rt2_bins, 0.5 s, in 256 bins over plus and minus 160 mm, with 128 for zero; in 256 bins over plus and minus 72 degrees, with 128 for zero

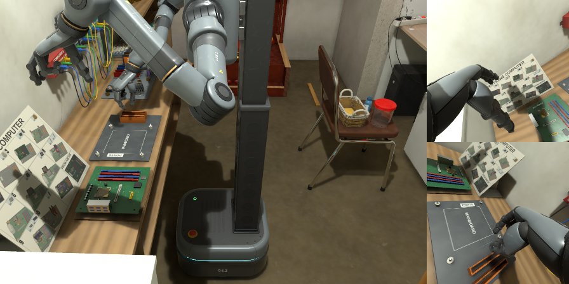R 398 -20 118, -5 9 -99, 81 58 1, 11, tips 17 27 124, 25 65 125, 6 44 75, -13 40 67. L 408 448 473, 0 0 -100, -100 0 0, 96, tips 17 13 122, 29 -106 123, 6 -107 125, -13 -40 67. Base. Camera 34 1249 872, 1 -80 -60, -100 0 0

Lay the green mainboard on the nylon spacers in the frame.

0 159 51 149 121 123 160 226 128 128 128 128 128 128 128 128 128 128 128 128 128 128 128 128 128 128 0 128 128 128 128 128 128 128 128 128 128 128 128 128 128 128
